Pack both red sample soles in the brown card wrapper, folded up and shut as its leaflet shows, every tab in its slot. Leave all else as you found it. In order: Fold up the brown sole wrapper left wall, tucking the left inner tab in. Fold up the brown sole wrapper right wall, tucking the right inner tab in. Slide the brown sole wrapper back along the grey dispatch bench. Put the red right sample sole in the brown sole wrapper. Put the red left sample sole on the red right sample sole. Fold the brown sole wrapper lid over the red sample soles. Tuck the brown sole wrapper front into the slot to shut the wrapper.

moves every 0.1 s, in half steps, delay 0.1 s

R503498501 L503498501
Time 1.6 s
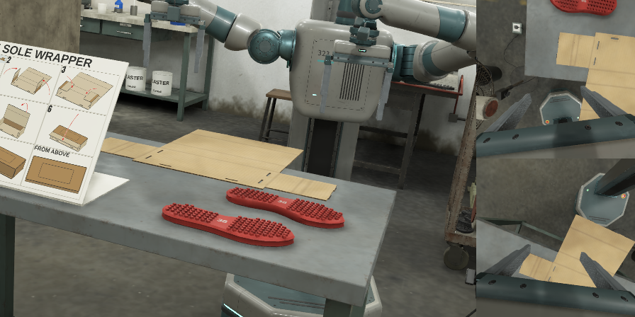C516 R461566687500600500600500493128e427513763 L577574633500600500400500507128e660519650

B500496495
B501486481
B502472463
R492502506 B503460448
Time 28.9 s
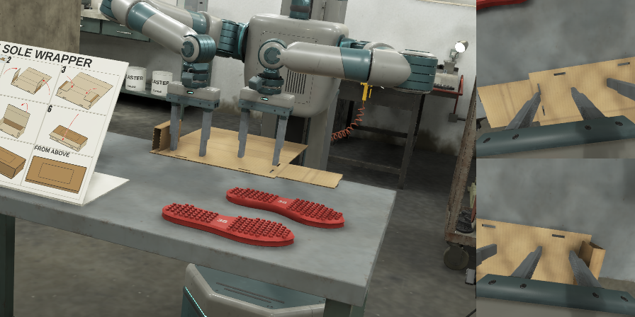C516 R480613649500600500405500532070e421527708 L525607635497600501405497532080e611542632

L586462503514500538500e665520531
Re503504497 L592472503513500540500e672532543
L590476503513500540500e667536556
L591476505514500540500
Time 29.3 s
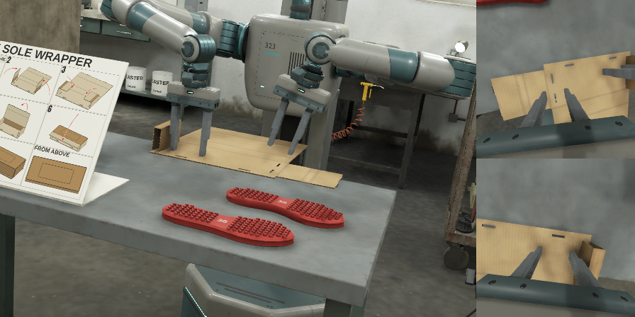C516 R480613649500600500405500532070e421527708 L540600636475597508409474531045e637543637

L591478505514500540500
L590474503515500541500
L590474503515498541500
L592476503514498540500
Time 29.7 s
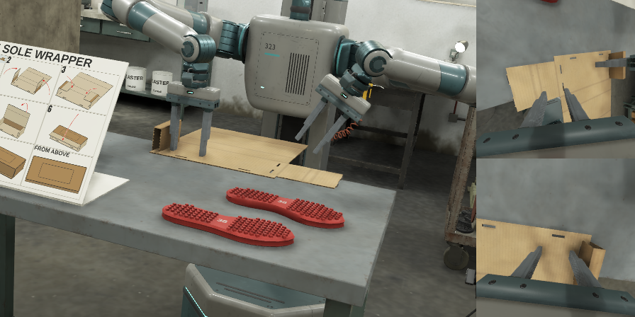C516 R480613649500600500405500532070e422527708 L556596636453587516418450528045e664550649

L597488503513500536500
L600506501511500532500
L598538500507500523500e576510588
L586560499e555504568
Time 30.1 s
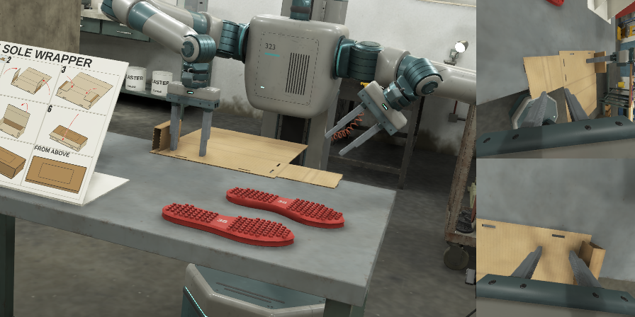C516 R480613649500600500405500532070e422527708 L573595636435573521431432523045e685554667

L556552500
L526528500
hold
hold
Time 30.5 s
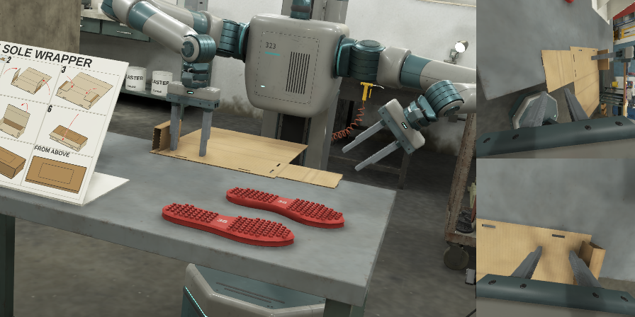C516 R480613649500600500405500532070e421527708 L582602636432570522433429522045e692555676

hold
hold
hold
L498500501
L496500500
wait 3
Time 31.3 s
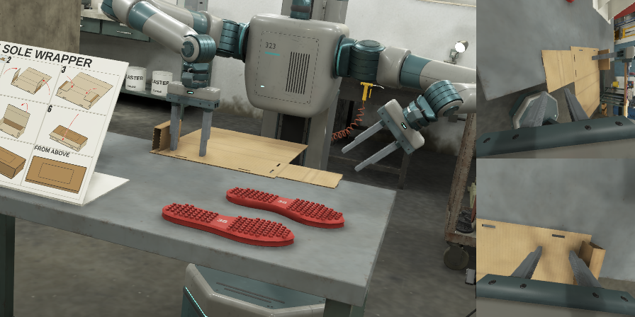C516 R480613649500600500405500532070e422527708 L582603635433571522433429522045e692555676

L483532507
L468562511
L455576517
L450560516
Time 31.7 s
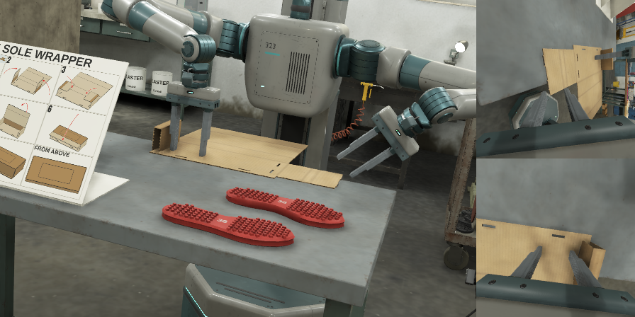C516 R480613649500600500405500532070e422527708 L578611637433571522433429522045e690558673

L452534516
L457512516500500500495
L472488510
L483472507500500500485
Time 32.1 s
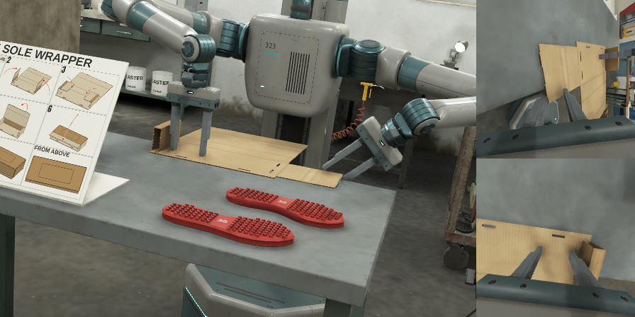C516 R480613649500600500405500532070e422527708 L571615639433571522433429522040e688560671

L493466503
L496466502498502501490
L493454503500502500490
L489440505499500498492
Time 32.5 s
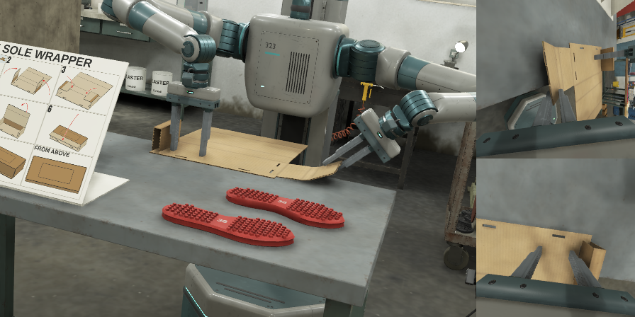C516 R480613649500600500405500532070e422527708 L570609640433571523433429523016e687559670

L483446507496500484492e480476474
L485468506489500470500
L485486506487500460494
L484494504486500456500
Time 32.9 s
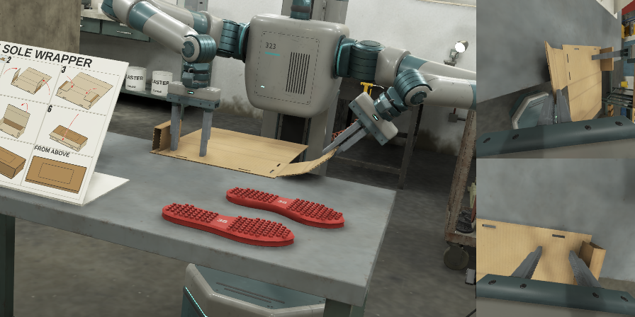C516 R480613649500600500405500532070e422527708 L567602640443580519424440525002e682554664

L484496504486500456500
L481496506485500454500
L479498507486500456500
L477498507486502456500
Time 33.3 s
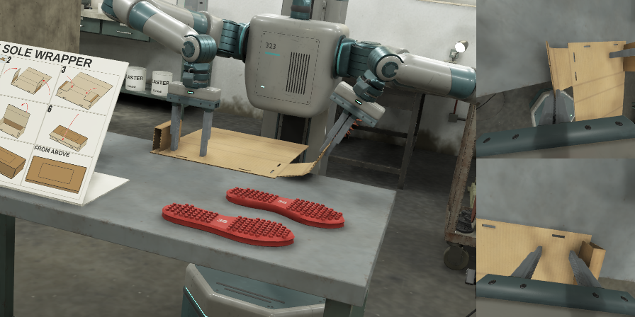C516 R480613649500600500405500532070e422527708 L566601641464593512412462529002e673551656

L477498507487502458500e399464436
L477498507487502458500e397458441
L475500508487500458500
L475504508487500458500
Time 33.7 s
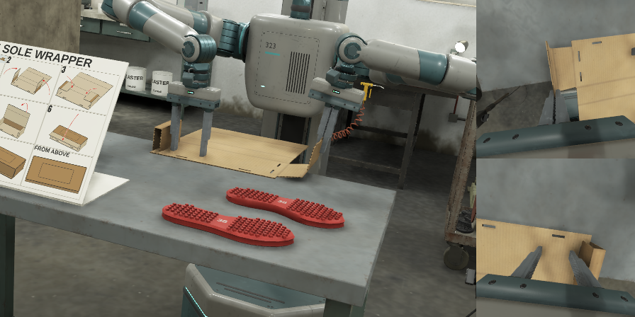C516 R480613649500600500405500532070e422527708 L563601642491599503406490531002e656544644

L475506508487500458500
L475506508487500458500e379456464
L475504508487502458500e373434475
L475502508487502458500e366416487
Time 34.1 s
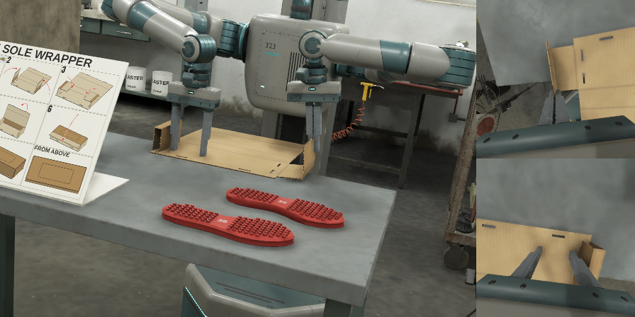C516 R480613649500600500405500532070e422527708 L560601643517598494407518531002e635537637

L475502508487500458500e360410498
L480502508487500460500e367412508
L491500504489500470500e403432512
L506500500494500481500e446458512
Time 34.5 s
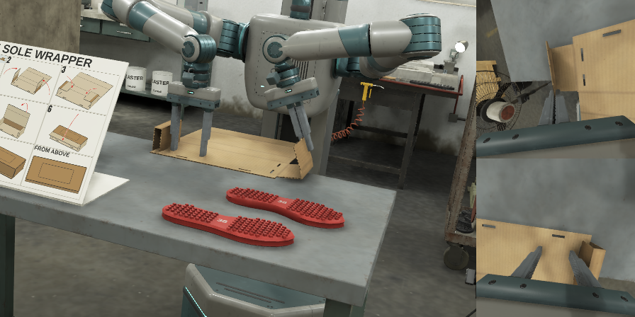C516 R480613649500600500405500532070e422527708 L557602644542589486415545528002e611522636

L517506495496500486500
L523512493496500486500
L519516494496500484500e474500500
L516516496496500486500e467496503
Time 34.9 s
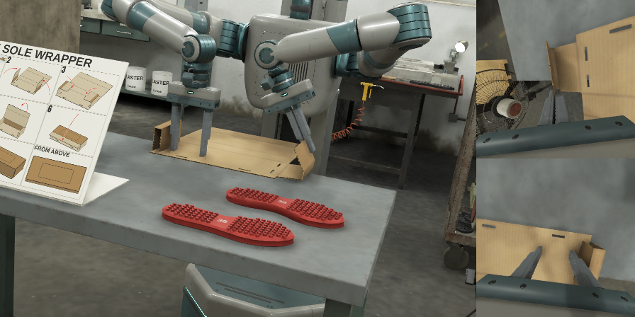C516 R480613649500600500405500532070e422527708 L559603643550585484419552527002e604516637

L510512498496500491500
L504500500498500496500
L495470504503500512500e520470511
L482438508508500525500e551450518
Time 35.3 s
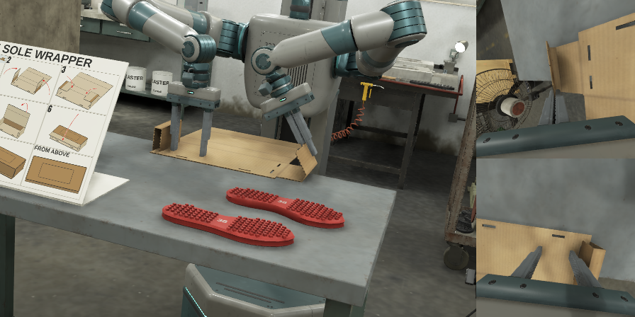C516 R480613649500600500405500532070e422526708 L560604643553583482421556526002e600515638

L465420515510500528500
L455426517507500523540
L462452514503500512540
R499512503502500499500 L477476507500500506540
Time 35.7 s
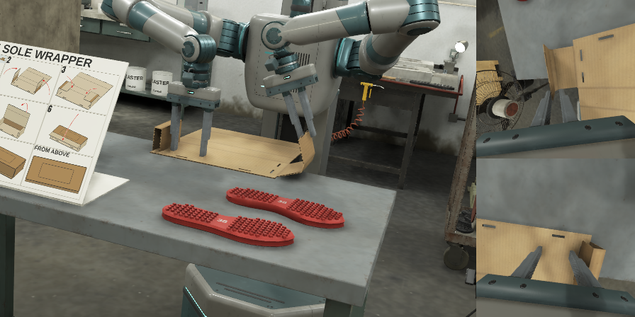C516 R480613649500600500405500532070e422526708 L554592645539591487414541529036e608507641

L493494503501500502540
L501498502500500500540
L501500502500500500523
hold
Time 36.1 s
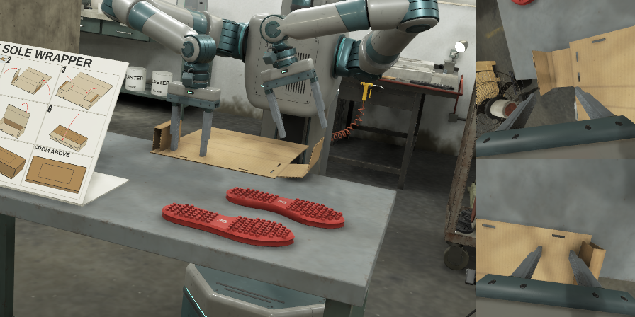C516 R480613649500600500405500532070e422527708 L552590645538592487413540529105e607506641

hold
L502500499501500502505
L512508497505500511500
L523518493508500525500
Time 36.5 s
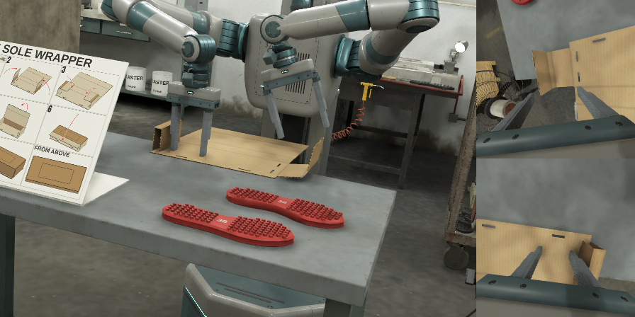C516 R480613649500600500405500532070e422527708 L553591645537592487413540529110e608506641

L527530493512500534500
R499512503 L523534493512500538500
L512536497512500538500e608552505
L504536498512500538500e603554509
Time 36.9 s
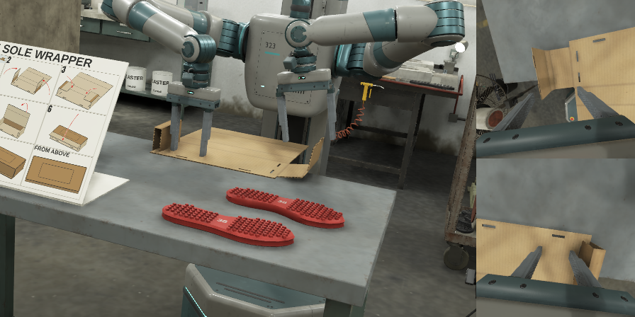C516 R480613649500600500405500532070e422527708 L557596644519598494407520531110e624512640

L501536502512500538500e596556512
L496534502512500538500
R499516503 L491532504512500538500
R499520503 L487528505512500538500
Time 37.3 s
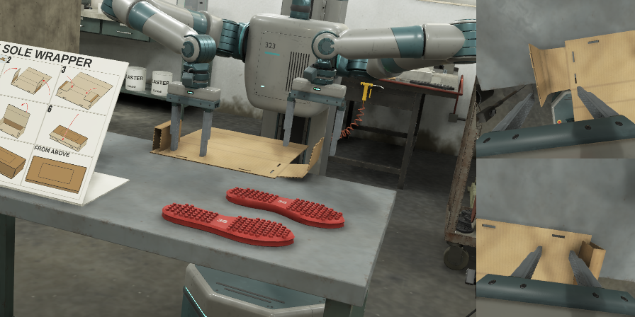C516 R480613649500600500405500532070e422527708 L557602644496600501405496532110e642522642

R499524503 L485526506512500538500
R497528503 L484522504513500536500
L486516504509500527500
L492508501
